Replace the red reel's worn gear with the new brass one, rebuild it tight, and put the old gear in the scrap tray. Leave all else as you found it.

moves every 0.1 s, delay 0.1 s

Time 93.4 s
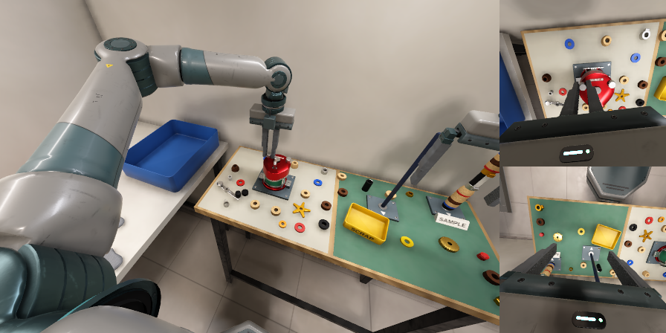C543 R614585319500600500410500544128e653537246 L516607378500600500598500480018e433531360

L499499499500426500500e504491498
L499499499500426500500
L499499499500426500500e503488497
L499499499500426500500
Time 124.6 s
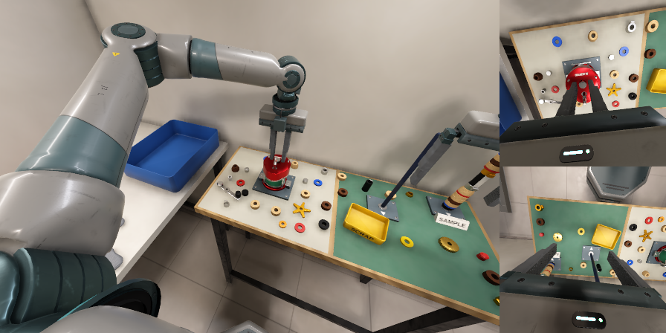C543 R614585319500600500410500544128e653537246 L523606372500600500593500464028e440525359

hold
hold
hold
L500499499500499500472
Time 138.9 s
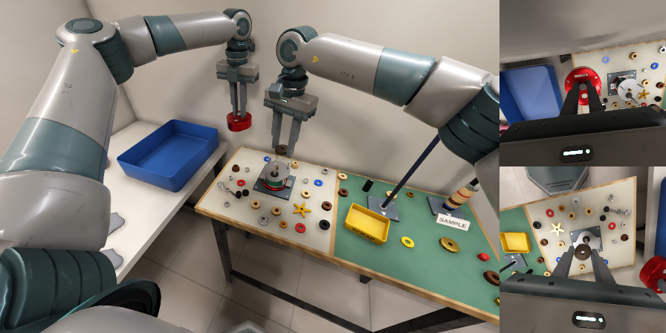C543 R526589363500600500431500572043e587532304 L490585409500600500593500463019e424523356

R551543493500555500500e542520487
R553547492500556500500e542521485
R553547492500556500500
R553548493500556500500
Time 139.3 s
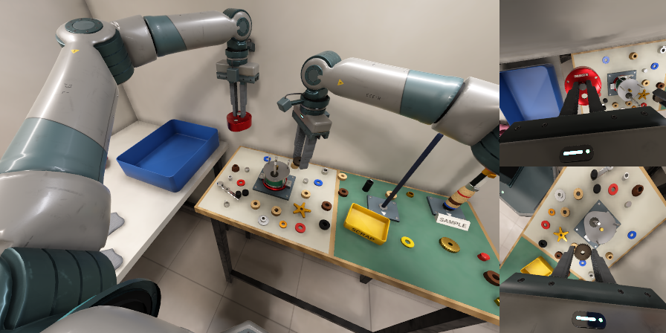C543 R542602362500600500487500599043e600538300 L490585409500600500593500463019e423523356

R552547493500556500500
R550548493500556500500
R542546494500549500500
R527544495500537500500
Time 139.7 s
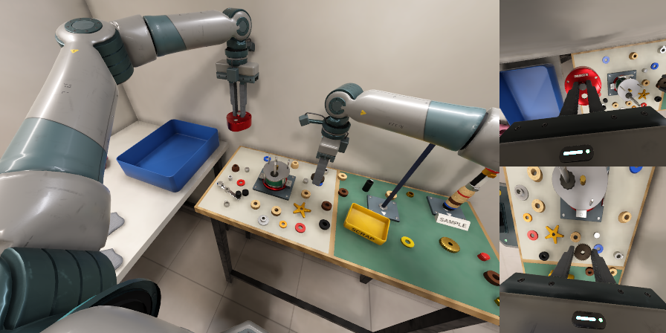C543 R559619360500600500550500586043e613546294 L490585409500600500593500463019e423523356

R513537497501523500500
R504527498
R501517499
R501507499500501500500
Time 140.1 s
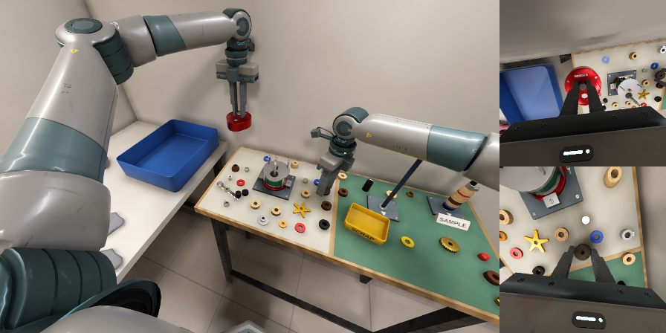C543 R566633359500600500577500564043e617553292 L490585409500600500593500463019e423523356

hold
hold
hold
R500501499500500500511
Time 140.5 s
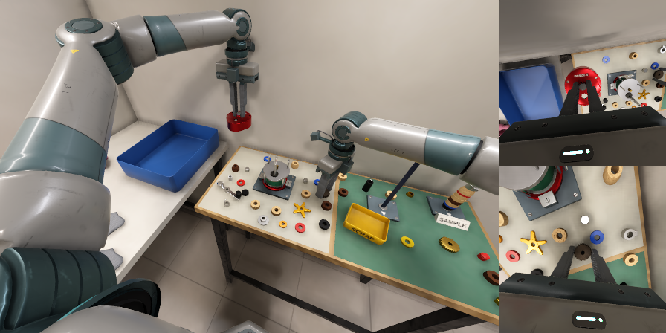C543 R566634359500600500577500563043e617555292 L490585409500600500593500463019e423523356

hold
hold
hold
R500493498
R500483498
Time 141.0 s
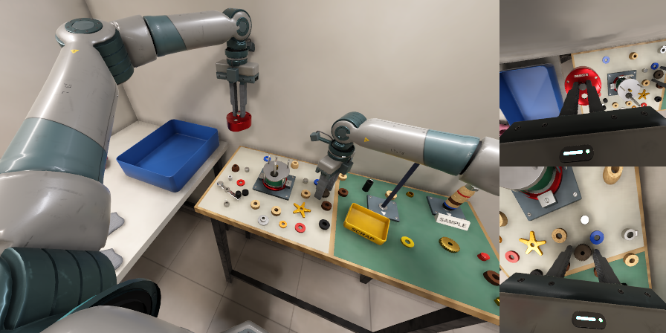C543 R566635359500600500577500563054e617555292 L490585409500600500593500463019e423523356

R503470493
R507459482500501500500
R513460467500502500500
R518472451
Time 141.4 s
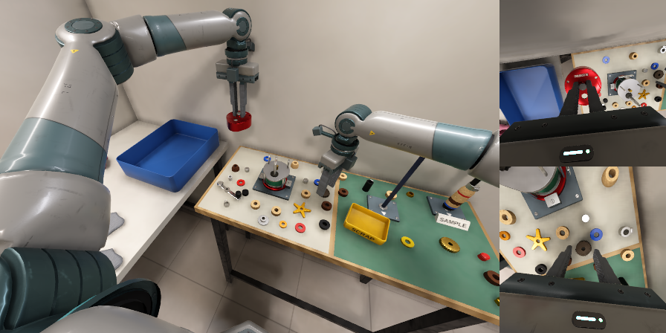C543 R567627357500600500577500563054e619550290 L490585409500600500593500463019e423523356

R522486441
R524496435499501500500
R524499434499502500500e540497457
R524500433e538498455
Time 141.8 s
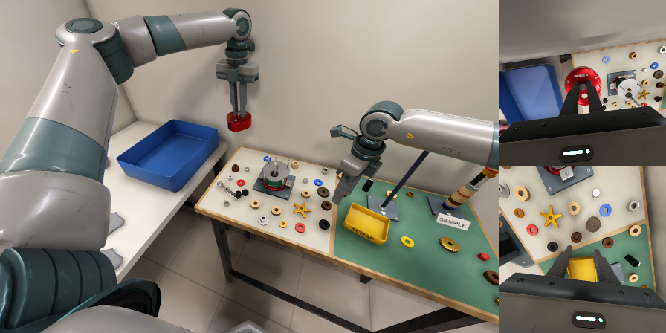C543 R573620340500600501578499562054e632546279 L490585409500600500593500463019e423523356

R527500435499502500500e537499452
R531501437e536501448
R540501445499502500500e534501445
R550501455e532504442
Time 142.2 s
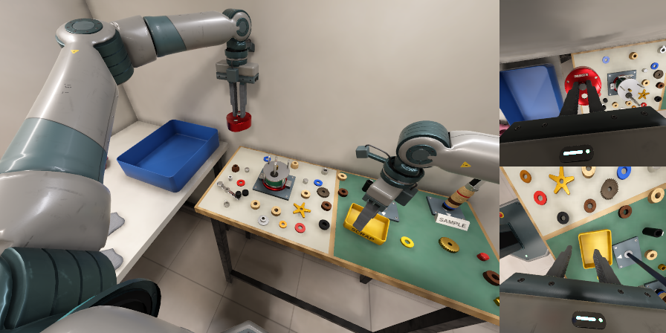C543 R582621319500600501580499560054e645545263 L490585409500600500593500463019e423523356

R559500470499502500500e528504443
R565500484e523505448
R567500495499502500500e517504457
R568500501e512505466
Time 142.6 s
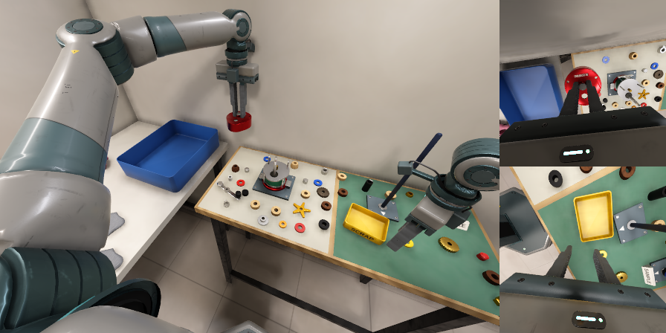C543 R600621308500600501581500559054e655546243 L490585410500600500593500463019e423523356

R568500504e509504472 L500499499
R569500505500501499500e507504476
R567499506e505504482
R563500505501502499500e504504485
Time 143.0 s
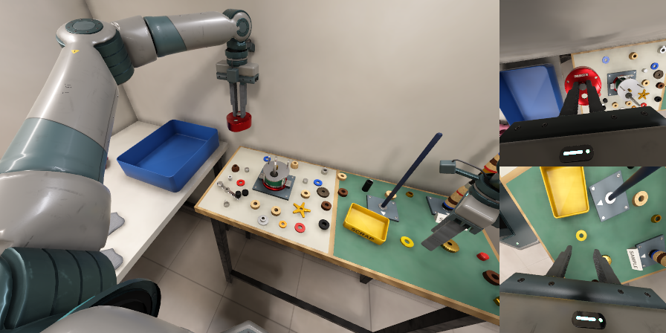C543 R623621309499600500582501558054e659547232 L490585410500600500593500463019e423523356

R551504504e502505493
R536510502e501505497
R521512501
hold
